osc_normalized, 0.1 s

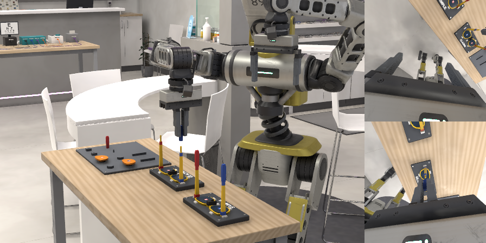R 557 -55 159, 0 0 -100, 84 -55 0, 9. L 438 175 311, 0 0 -100, 0 -100 0, 110. Camera 1989 790 583, -84 -49 -23, -51 86 0

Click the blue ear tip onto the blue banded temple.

[0.002, 0.001, -0.005, 0.000, 0.000, 0.000, 0.99, 0.000, 0.000, 0.000, 0.000, 0.000, 0.000, -1.00]
